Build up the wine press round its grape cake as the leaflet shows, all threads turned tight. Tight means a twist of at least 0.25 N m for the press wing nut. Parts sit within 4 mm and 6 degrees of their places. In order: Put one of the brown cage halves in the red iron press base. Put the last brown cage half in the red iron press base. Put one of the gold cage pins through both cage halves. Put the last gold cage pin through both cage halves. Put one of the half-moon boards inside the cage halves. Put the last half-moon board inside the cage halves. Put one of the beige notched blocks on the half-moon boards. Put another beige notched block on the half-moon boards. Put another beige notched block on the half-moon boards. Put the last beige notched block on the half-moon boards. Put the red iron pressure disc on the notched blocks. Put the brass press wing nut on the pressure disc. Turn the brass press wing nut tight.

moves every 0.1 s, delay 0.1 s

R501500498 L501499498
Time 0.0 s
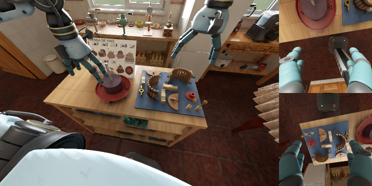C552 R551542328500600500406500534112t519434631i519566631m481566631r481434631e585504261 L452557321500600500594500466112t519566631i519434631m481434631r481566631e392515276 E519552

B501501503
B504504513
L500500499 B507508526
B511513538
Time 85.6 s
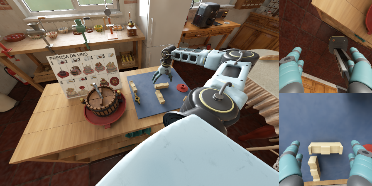C552 R546623381500600500599500516112t518431630i519569630m481569630r481431629e591549322 L398556228500600500573500569112t519566631i519434631m481434631r481566631e410515153 E456552

R500514499t500508501i500495501m500495501r500505501
R500519498i500489501m500489501r500511501
R500519499501500500500t500511500i500490501m500492501r500510501
R500514498t500506501m500493501r500507501
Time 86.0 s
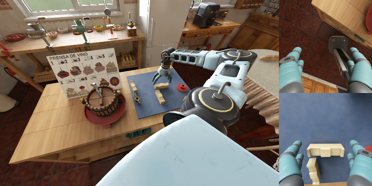C552 R546628381500600500599500516107t519438631i519562631m481562631r481438631e590549323 L398556228500600500573500569112t519566631i519434631m481434631r481566631e410515153 E456552

R500508498t500501501i500497501r500503501
R500503499t500503502i500493503m500490503r500509503
Rt500506501i500489502m500485503r500514503
Rt500507501i500489502m500484503r500515503
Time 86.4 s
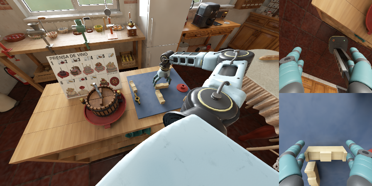C552 R546631381500600500599500516095t519443632i519555632m481561630r481440631e590550323 L398556228500600500573500569112t519566631i519434631m481434631r481566631e410515153 E456552

Rt500505501i500490501m500482503r500516503
R500499499t500504501i500492501m500481504r500518503
R500496499t500504501i500494501m500480504r500519503
R500490499t500502500i500497500m500481503r500518503
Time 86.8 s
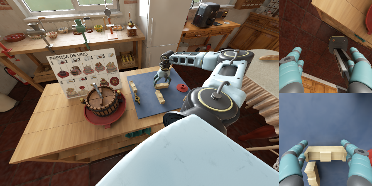C552 R546631381500600500599500516077t519450634i519543634m481561631r481441631e590550323 L398557228500600500573500569112t519566631i519434631m481434631r481566631e410515153 E456552

R501484499i500499500m500482503r500517503
R501481499t500499500i500501500
R501481499t500491498i500515497m500496500r500503500
R500487499m500495500r500504500
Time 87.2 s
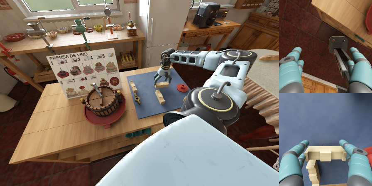C552 R546626381500600500599500516075t519451634i519542634m481560631r481440631e591549322 L399556227500600500573500569112t519566631i519434631m481434631r481566631e411515153 E456552

Rt500494498m500494500r500505500
Rm500493501r500506501
Rm500492501r500507501
Rm500492502r500508502
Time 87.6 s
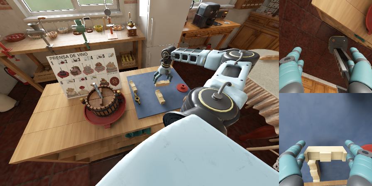C552 R546624381500600500599500516096t519443631i519555631m481560630r481439630e591549322 L398556228500600500573500569112t519566631i519434631m481434631r481566631e410515153 E456552

Ri500501500m500491502r500509502
R498495497r500510502
R494487495m500490502r500511502
R482480489500502500500
R466474481500505500500m500489503r500512503
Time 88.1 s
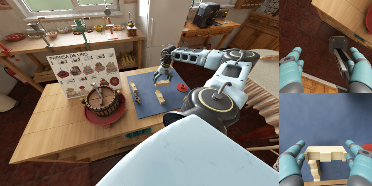C552 R545622380500600500599500516097t519443631i519557631m481560630r481440630e591549321 L398556228500600500573500569112t519566631i519434631m481434631r481566631e410515153 E456552

R450471471500510500500m500488503
R438470464499515500500m500487503r500513503
R432469460499522500500m500486503
R430467458499528500500m500486503r500514503
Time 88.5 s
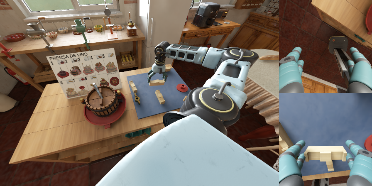C552 R528612371500600501600500503097t519443631i519557631m481560630r481440630e587548325 L398556228500600500573500569112t519566631i519434631m481434631r481566631e410515153 E456552

R430465457499534500500m500485503r500515503
R431463457499538500500r500516503e459493528 Le500500500
R431462458499540500500m500484503e452489528
R432461458500542500500m500483503r500517503
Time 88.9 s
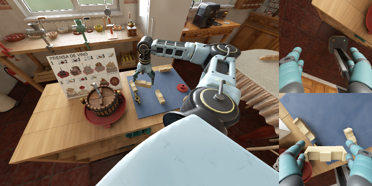C552 R504601357501600500593500464097t519443631i519557631m481560630r481440630e575547335 L399556227500600500573500569112t519566631i519434631m481434631r481566631e411515153 E456552

R431464458500544500500
R429470457499545501500m500482503r500518503
R430481457499544501500
R433493458499541501500m500481503r500519503
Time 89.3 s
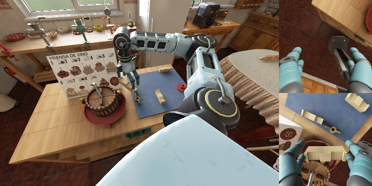C552 R481589343501600500563500422097t519443631i519557631m481560630r481440630e553542342 L399556227500600500573500569112t519566631i519434631m481434631r481566631e411515153 E456552

R445504465500534501500m500480503r500520503e444494503
R461511474500524501500r500520502
R477512485500515501500m500479503r500521502
Rm500478503
